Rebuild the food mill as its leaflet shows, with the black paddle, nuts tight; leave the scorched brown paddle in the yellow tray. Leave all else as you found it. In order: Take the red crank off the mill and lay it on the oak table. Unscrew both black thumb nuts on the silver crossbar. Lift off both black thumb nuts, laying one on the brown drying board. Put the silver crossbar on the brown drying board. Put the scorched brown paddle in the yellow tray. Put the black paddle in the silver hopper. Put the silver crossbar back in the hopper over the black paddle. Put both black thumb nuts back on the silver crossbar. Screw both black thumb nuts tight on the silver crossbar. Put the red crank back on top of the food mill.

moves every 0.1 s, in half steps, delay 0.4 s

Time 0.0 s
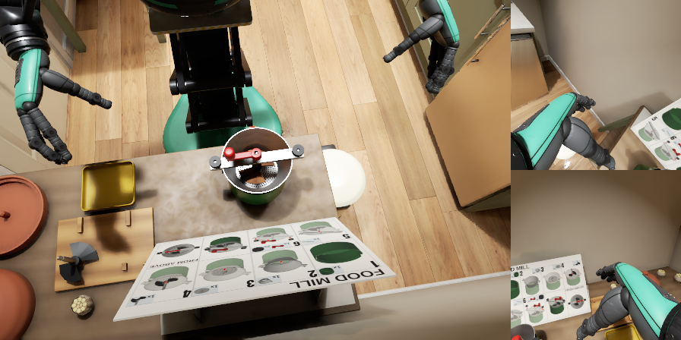C569 R429626316563568463466481408096t515488623i521606624m504606625r487607622l472604602e341638396 L577638353450562440413465535096t515512623i521394624m504394625r487393622l472396602e581660452

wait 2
Ri501500500r500489501l500498501
Ri502500500m501500500r500458494l502476507
Rm502500500r502436467l506446496
Rm502500500r503448447l507438468
Ri501500500r502475456l504461454
Rl502488462
hold
Rr500501495l501500494
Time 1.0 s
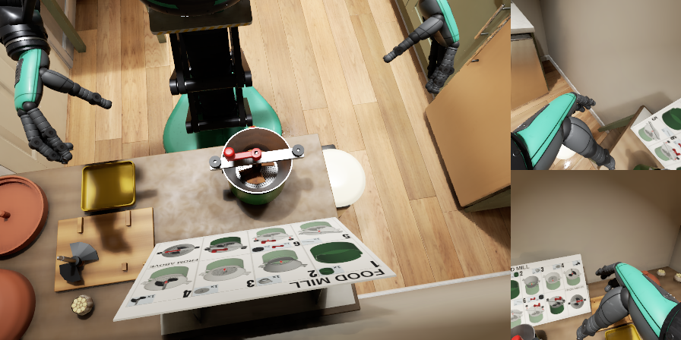C569 R429626316563568463466481408096t515488623i523605624m505606625r488551604l476564606e341638396 L577638353450562440413465535096t515512623i521394624m504394625r487393622l472396602e581660452

Rr500500498l500500498
R504500502502498498500r500500498
R511502505505496492500r500500498
R517502510507496487500r500500498e500494502
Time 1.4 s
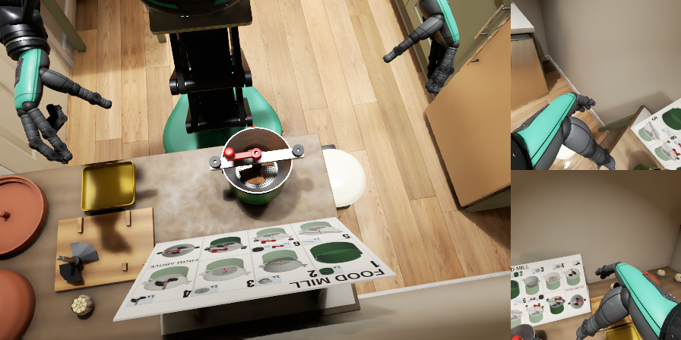C569 R429626316563568463466481408096t515488623i524605624m506606625r490539571l479539561e341638396 L577638353450562440413465535096t515512623i521394624m504394625r487393622l472396602e581660452

R525502515512494483500r500501499e498492502
R530500519516490480500r500501499e498490500
R536502522521490474500e498494498
R539500526524490468500e498492502
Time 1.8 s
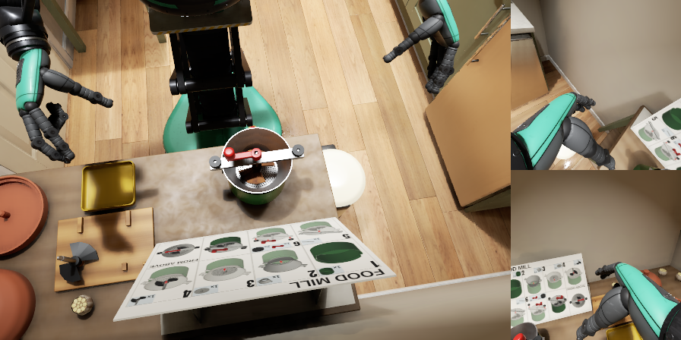C569 R431627317566566466467485407096t515488623i524605624m506606625r490540567l478539560e341638395 L577638353450562440413465535096t515512623i521394624m504394625r487393622l472396602e581660452

R543496531528488465500e498490502 L500498500
R544490535534488461500e496488502
R546486539539488456500e498486502
R546480541543490452500e498488502
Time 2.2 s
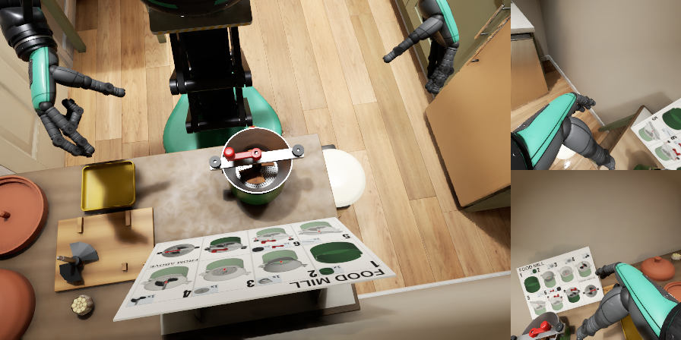C569 R438627322578558478472502404096t515488623i524605624m506606625r490540566l478539560e341636395 L577638353450562440413464535096t515512623i521394624m504394625r487393622l472396602e581660452

R542472541550492449500e498488502
R538464538556492446500e498488502
R532456536561494442500e497484506
R527450529567498441500e497482506
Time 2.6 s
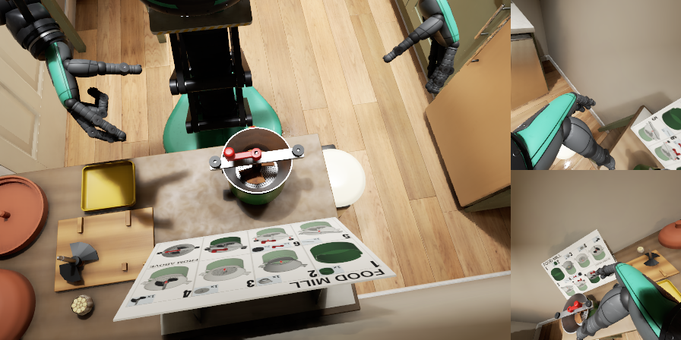C569 R448624330593536497485533407096t515488623i524605624m506606625r490540566l478539560e340634395 L577638353450562440413465535096t515512623i521394624m504394625r487393622l472396602e581660452

R518444520573500440500e497484506
R511438511577500436500e497488506
R502438498583502437500e498490504
R492438485588506435500e497486508
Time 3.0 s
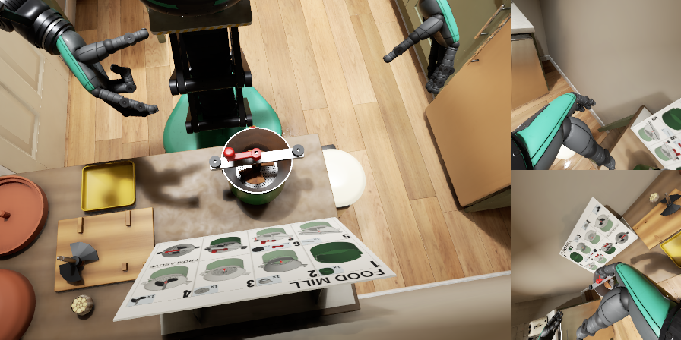C569 R456614338600495508509570429096t515488623i524605624m506606625r490540566l478539560e340631396 L577638353450562440413465535096t515512623i521394624m504394625r487393622l472396602e581660452

R481440472592508436500e495486510
R472448461594510434500e495488511
R463458450596510434500e495492510
R456470443598512434500e497490512
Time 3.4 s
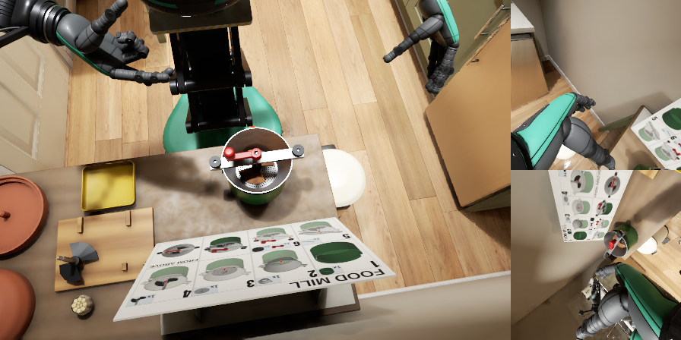C569 R457600339587453489544587476096t515488623i524605624m506606625r490540566l478539560e339628398 L577638353450562440413464535096t515512623i521394624m504394625r487393622l472396602e581660452

R451486436600512432500e495492510
R447498434600514432500e495492511
R445516436600514432500e497496510
R444528442598514432500e497496512
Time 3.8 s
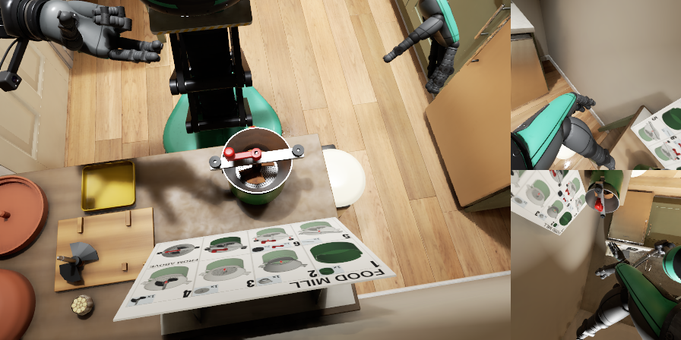C569 R450590328558441444580556524096t515488623i524605624m506606625r490540566l478539560e338626400 L577638353450562440413465535096t515512623i521394624m504394625r487393622l472396602e581660452

R445542448598514434500e497496512
R446552458597514436500e497496512
R451560469595516436500e497498512
R458566479591516438500e497500512
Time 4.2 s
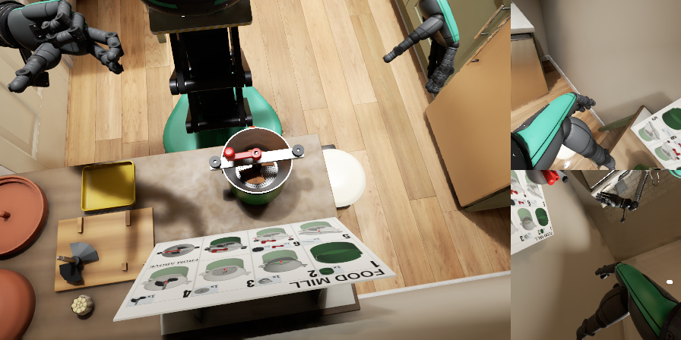C569 R436594311527484405594480529096t515488623i524605624m506606625r490540566l478539560e338625403 L577638353450562440413464535096t515512623i521394624m504394625r487393622l472396602e581660452

R467568490589516439500e496500514
R474568499585516443500
R479564510582516447500
R484560518578514450500
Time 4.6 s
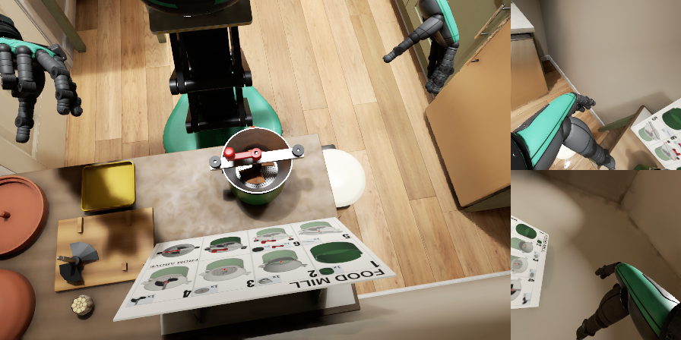C569 R426606305521534408577437494096t515488623i524605624m506606625r490540566l478539560e337624406 L577638353450562440413464535096t515512623i521394624m504394625r487393622l472396602e581660452

R491554525573512454500
R497548528569512457500
R501540530565510461500e497502508
R504532533558508464500e497502506
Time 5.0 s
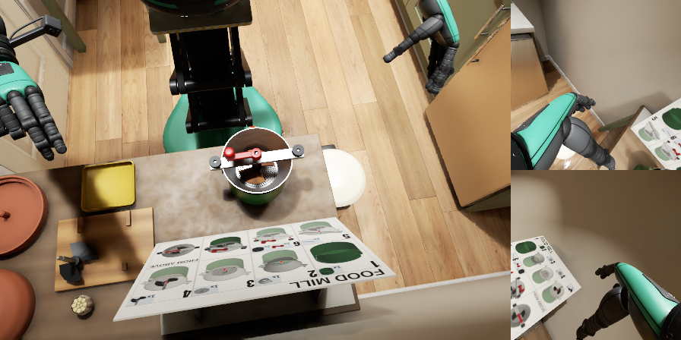C569 R422622306534572439545431444096t515488623i524605624m506606625r490540566l478539560e336624408 L577638353450562440413465535096t515512623i521394624m504394625r487393622l472396602e581660452

R504526533554508470500e497502506
R505518531547506473500e497502506
R507516529543504476500e498502504
R507512525536504482500e498502504
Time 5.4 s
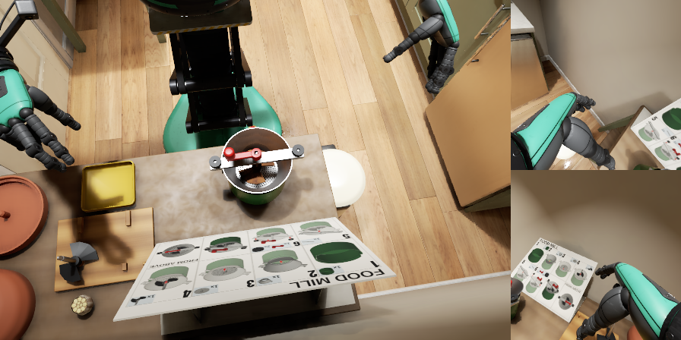C569 R422632314555580474521457412096t515488623i524605624m506606625r490540566l478539560e336624410 L577638353450562440413464535096t515512623i521394624m504394625r487393622l472396602e581661452

R506508521528502485500e498500502
R504506517521502488500e498502502
R503502512515500492500e498502502
R501500506509500495500e498502500
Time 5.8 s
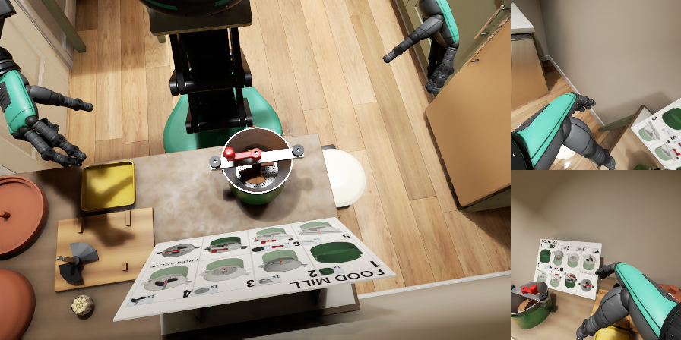C569 R424636321569573497511486402096t515488623i524605624m506606625r490540566l478539560e335624411 L577638353450562440414464535096t515512623i521394624m504394625r487393622l472396602e581661452

R500500502e500512496 Le498500500
hold
hold
hold
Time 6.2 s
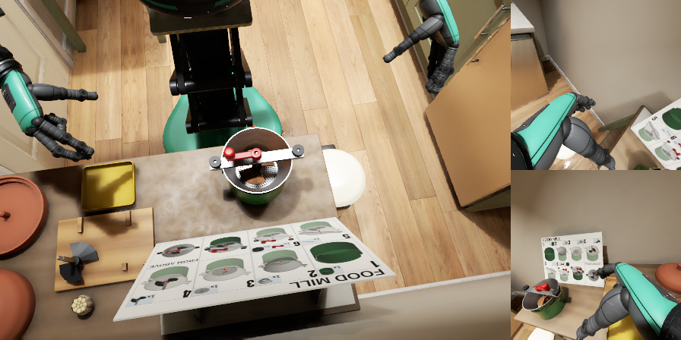C569 R425637325574567506509499400096t515488623i524605624m506606625r490540566l478539560e335625412 L577638353450562440413464535096t515512623i521394624m504394625r487393622l472396602e581661452

hold
Lr500502500
Li501500500m501500500r500520501l501508504
Li502500500r501552487l503537506
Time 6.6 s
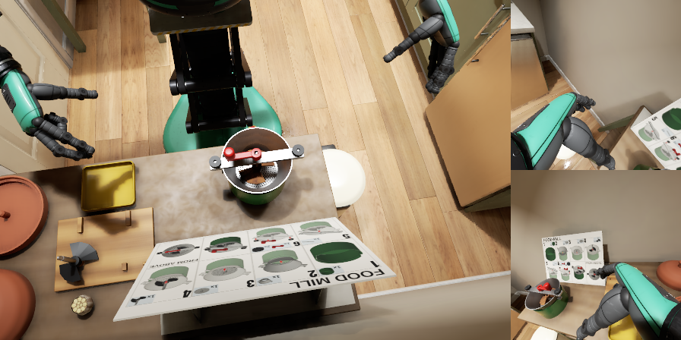C569 R425637325574567507509500400096t515488623i524605624m506606625r490540566l478539560e335626412 L577638353450562440413465535096t515512623i521394624m504394625r487393622l472396602e581661452

Lm502500500r502563458l507561486
Li502500500r502544447l506555457
Lr502516459l505528453
Lr501501482l501504471
Ll500499491
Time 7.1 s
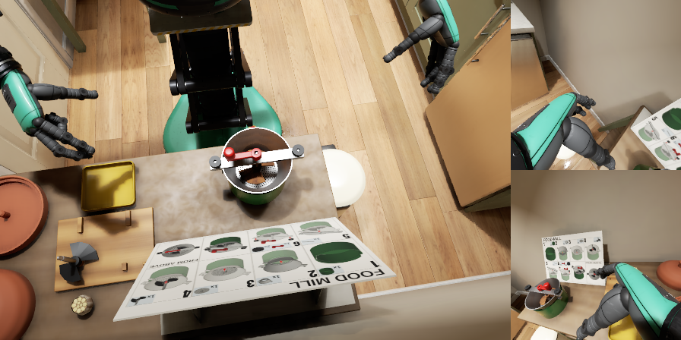C569 R425637325574567507509500400096t515488623i524605624m506606625r490540566l478539560e335626412 L577638353450562440413465535096t515512623i522395624m505394625r488431617l473419609e581661452

Ll500499497
L498498498r500500499
L492498495500504500500l500500499
L483496490498508500500
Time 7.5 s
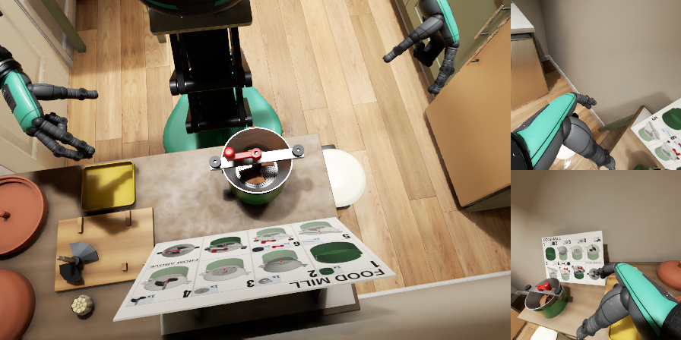C569 R425637325574567507509500400096t515488623i524605624m506606625r490540566l478539560e335626412 L577638353450562440413465535096t515512623i524395624m506394625r490460567l479461562e581661452

L474494483496512498500e502500484
L466492478496516498500e505500476
L457490473496520498500e507498473
L449488470494522497500e507494471
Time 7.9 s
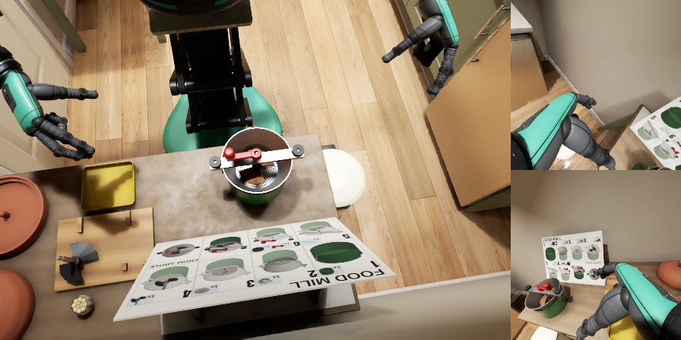C569 R425637325574567507509500400096t515488623i524605624m506606625r490540566l478539560e335626412 L575638352448562441414465538096t515512623i524395624m506394625r490460566l479461560e581660451

L441484469492526495500e507490469
L435486469492530495500e508488467
L429484470495532493500e510484463
L425482472493532493500e508484461
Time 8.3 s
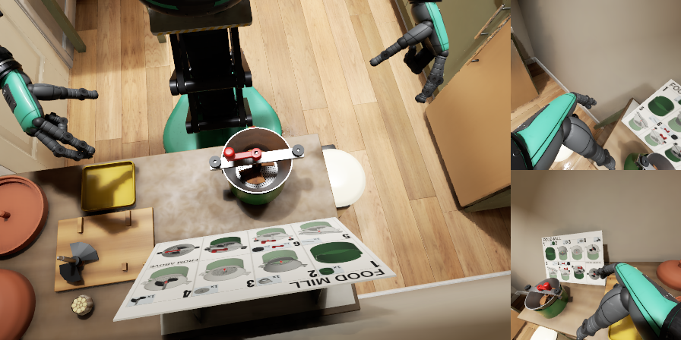C569 R425637325574567507509500400096t515488623i524605624m506606625r490540566l478539560e335626412 L566636346442562447420468550096t515512623i524395624m506394625r490460566l479461560e583659445

L420484475493534491500e510476463
L418486479493536491500e510474463
L419486483493536489500e510470465
L423488488493534489500e508468467
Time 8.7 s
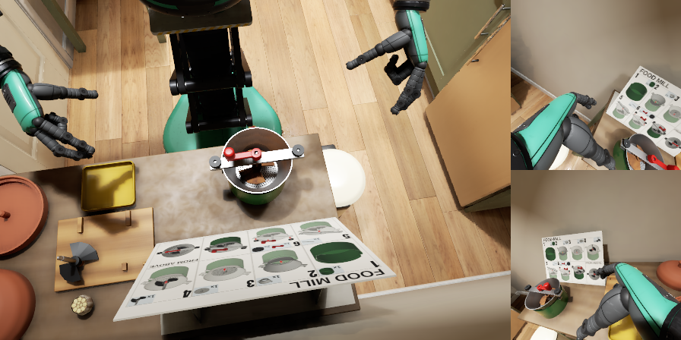C569 R425637325574567507509500400096t515488623i524605624m506606625r490540566l478539560e335626412 L552633340435563458431474568096t515512623i524395624m506394625r490460566l479461560e585656438

L429492490493532487500e507464471
L432496495493532487500e507462477
L440498497495530487500e508458483
L450502501495528489500e507456489
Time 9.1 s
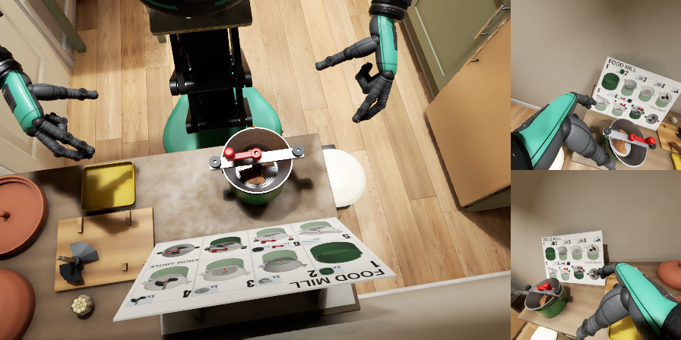C569 R425637325574567507509500400096t515488623i524605624m506606625r490540566l478539560e335626412 L535631337431567472449482584096t515512623i524395624m506394625r490460566l479461560e587649431

L460506502497524490500e507458493
L468510503497522490500e508458503
L478508502497518492500e505456507
L487510505499514494500e506460515
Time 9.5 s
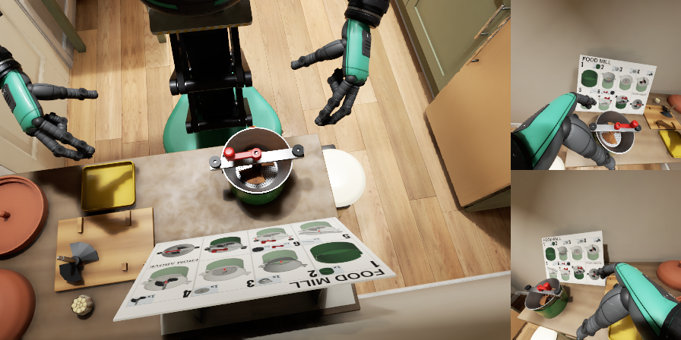C569 R425637325574567507509500400096t515488623i524605624m506606625r490540566l478539560e335626412 L523631337433573484466489594096t515512623i524395624m506394625r490460566l479461560e589640426

L496510504498512496500e506466519
L502512502498510498500e506472523
L508510503498508500500e504474523
L514510504498504500500e505478527
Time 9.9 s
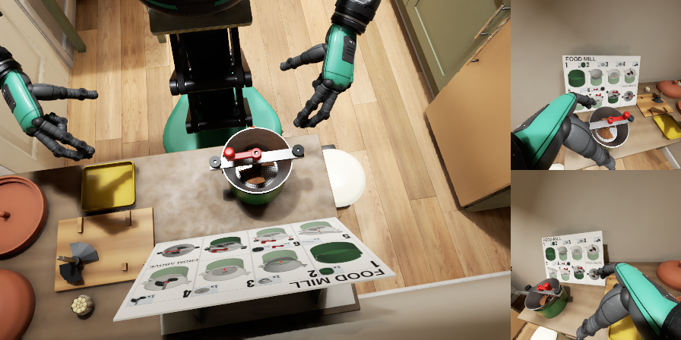C569 R425637325574567507509500400096t515488623i524605624m506606625r490540566l478539560e335626412 L518633338437577492478492597096t515512623i524395624m506394625r490460566l479461560e590631427

L516508502496502502500e505484529
L516506502496502504500e501490526
L518506502497502506500e501494524
L518506500497500508500
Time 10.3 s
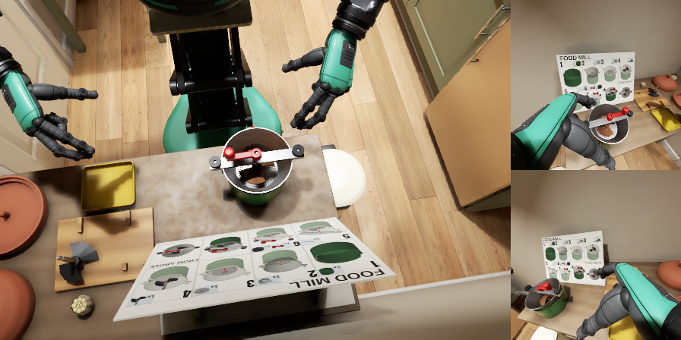C569 R425637325574567507509500400096t515488623i524605624m506606625r490540566l478539560e335626412 L519635338437577495484494599096t515512623i524395624m506394625r490460566l479461560e591626432

L518504500495500508500
L516502500495498508500
L514500502497498508500
L512502501497498508500e500506516
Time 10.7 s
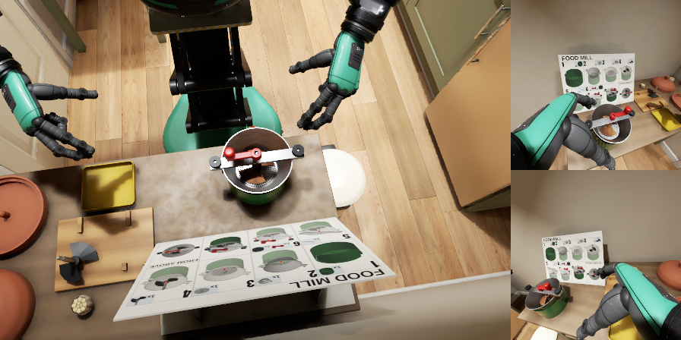C569 R425637325574567507509500400096t515488623i524605624m506606625r490540566l478539560e335626412 L523637338434575493485496599096t515512623i524395624m506394625r490460566l479461560e591624437

L510502499497500508500e500504516
L508502499497500506500e501504512
R500496500500500500500 L508496499497500506500e501498512
L506500501498498504500e501502510
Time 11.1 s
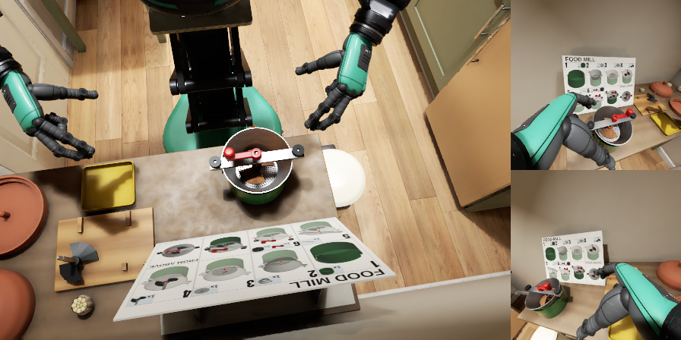C569 R425637325574567507509500400096t515488623i524605624m506606625r490540566l478539560e335626412 L526637338430571490484498599096t515512623i524395624m506394625r490460566l479461560e591624442

L504498500498498502500e501500506
Le502502502
hold
hold
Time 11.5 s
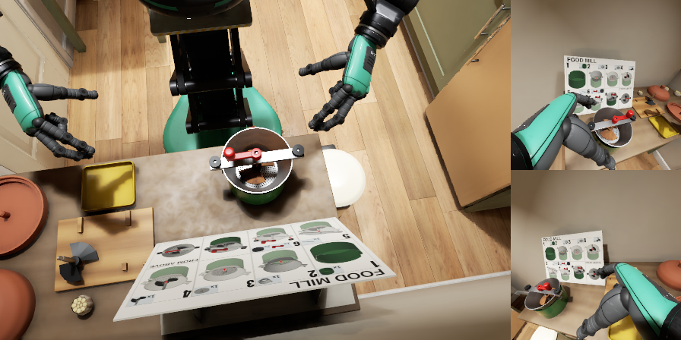C569 R425637325574567507509500400096t515488623i524605624m506606625r490540566l478539560e335627411 L527637338427568488484500599096t515512623i524395624m506394625r490460566l479461560e591625444

Le502500500
hold
B501500501
B508503508
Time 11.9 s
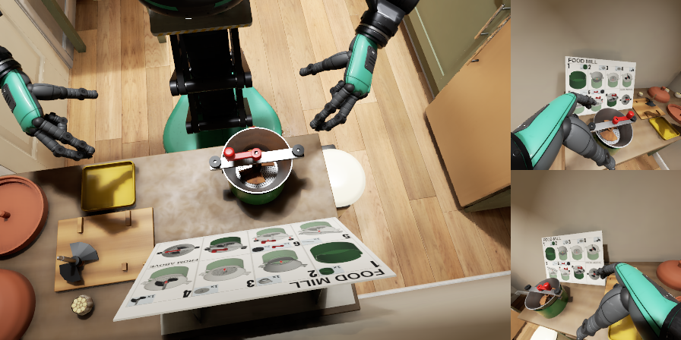C569 R425637325574567507509500400096t515488623i524605624m506606625r490540566l478539560e335627411 L527637338427568488484500599096t515512623i524395624m506394625r490460566l479461560e590625444

B517507517
B526510526
B529511529
B528510528
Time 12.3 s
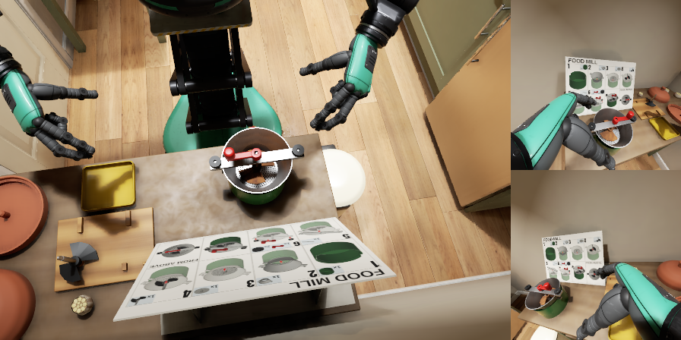C569 R426637324574567507510500400096t515488623i524605624m506606625r490540566l478539560e336627409 L528636338428568487483500598096t515512623i524395624m506394625r490460566l479461560e591625444

B520507521
B510504511
hold
hold
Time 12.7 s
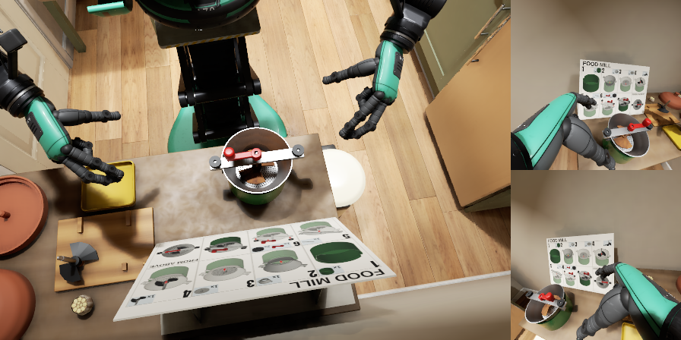C569 R442638310573567513518500402096t515488623i524605624m506606625r490540566l478539560e345627389 L543638332428567482475500597096t515512623i524395624m506394625r490460566l479461560e596625444

hold
hold
hold
hold
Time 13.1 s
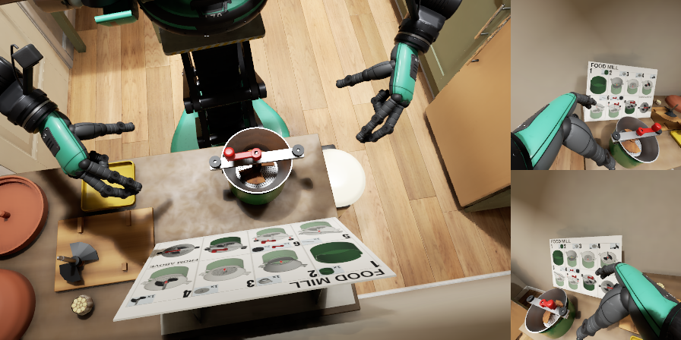C569 R445637309573567514520500402096t515488623i524605624m506606625r490540566l478539560e347627385 L546637332429568480473500596096t515512623i524395624m506394625r490460566l479461560e598625444

hold
R505500503t500502501i500495501m500498500 L497502503t500498501i500505501m500502500
R511500504t500507501i500489501m500492500 L496506501t500493501i500511501m500508500
R519502506500498502500t500511501i500486501m500488500 L496508501t500489501i500514501m500512500
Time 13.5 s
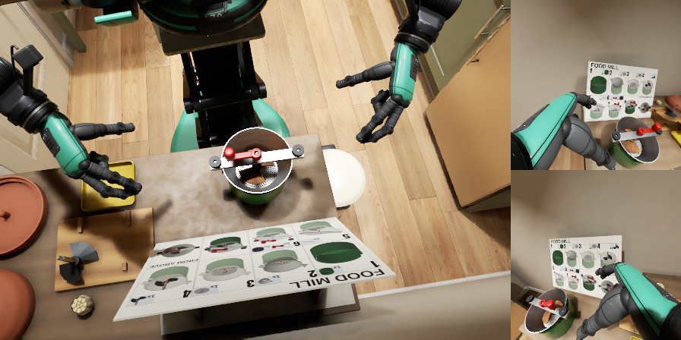C569 R445637308573567515520500402096t515488623i524605624m506606625r490540566l478539560e347627385 L546637332429568480473500596096t515512623i524395624m506394625r490460566l479461560e598625444

R527502510500496502500t500512501i500488500m500488500 L493508503t500488501i500512500m500512500
R534502513500496502500t500512500i500489500m500488500 L491508504t500488500i500511500m500512500
R540502515500496502500t500512500i500489500m500488500 L491510504500500498500t500488500i500511500m500512500
R548502516500496502500t500512500i500489500m500488500 L491514504t500488500i500511500m500512500
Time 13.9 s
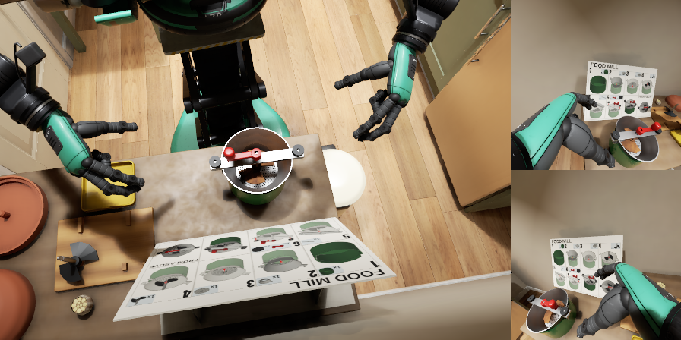C569 R447637309573567515520500402087t515494624i524595626m506599625r490540566l478539560e348626384 L545638332429568480473500596087t515506624i524405626m506401625r490460566l479461560e598625444

R553504518500496502500t500512500i500496500m500488500 L489516504t500488500i500504500m500511500
R557506521500494502500t500504500i500496500m500495500 L487516505t500496500i500504500m500505500
R557510521500494502500t500503500m500496500 L486518507500500498500t500497500m500504500
R553518518t500499500i500499500m500499500 L487516505t500501500i500501500m500501500
